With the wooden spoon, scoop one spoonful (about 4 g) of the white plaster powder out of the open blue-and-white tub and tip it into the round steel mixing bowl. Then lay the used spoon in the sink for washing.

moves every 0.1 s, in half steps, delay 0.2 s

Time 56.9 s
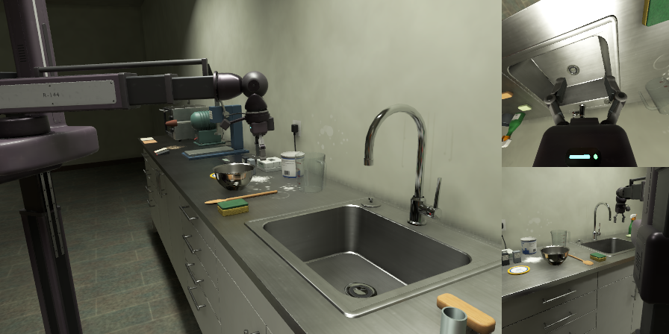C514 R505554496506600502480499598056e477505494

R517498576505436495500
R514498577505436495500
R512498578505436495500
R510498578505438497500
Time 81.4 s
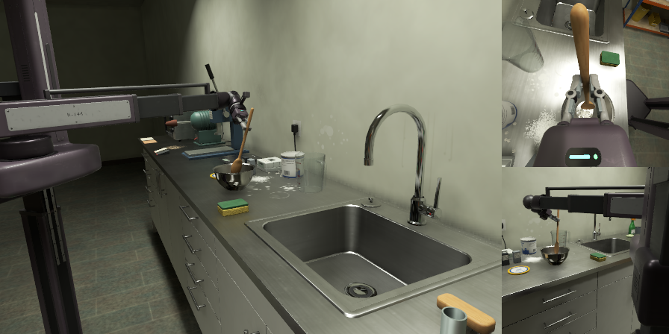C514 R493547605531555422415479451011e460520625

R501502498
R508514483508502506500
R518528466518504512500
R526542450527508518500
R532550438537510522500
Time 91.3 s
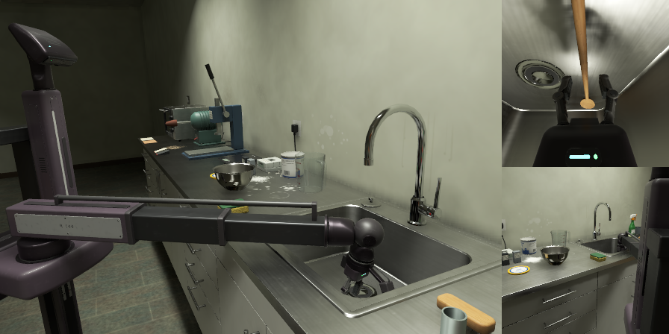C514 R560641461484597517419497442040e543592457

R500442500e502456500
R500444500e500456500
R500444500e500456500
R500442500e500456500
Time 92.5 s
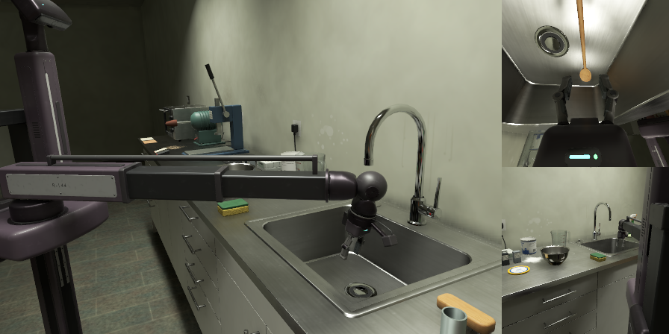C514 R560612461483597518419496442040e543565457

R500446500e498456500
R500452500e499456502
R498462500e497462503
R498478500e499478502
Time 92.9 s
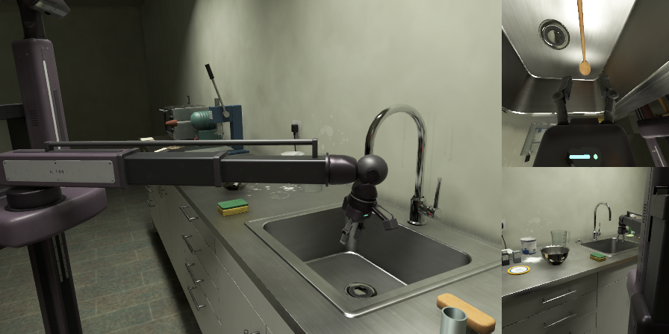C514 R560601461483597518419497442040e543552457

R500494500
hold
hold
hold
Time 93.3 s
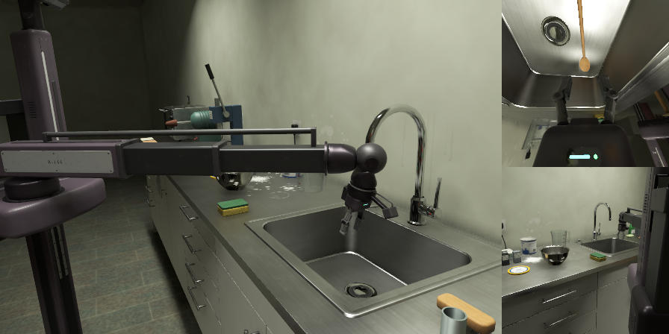C514 R560597461484597517419497442040e543550457

hold
hold
hold
hold
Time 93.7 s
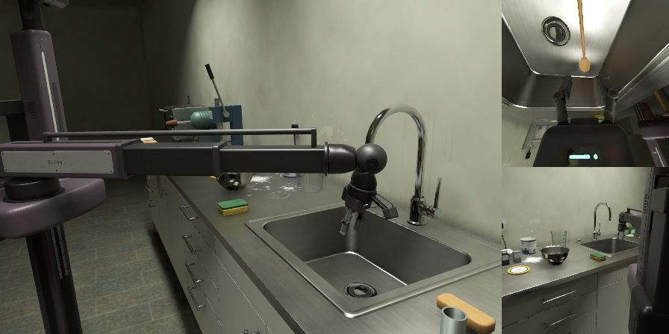C514 R560597461484597517419497442040e543550457

hold
hold
hold
hold
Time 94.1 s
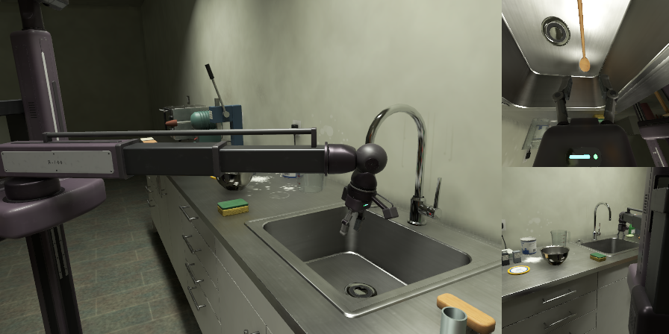C514 R560597461484597517419497442040e543550457

done
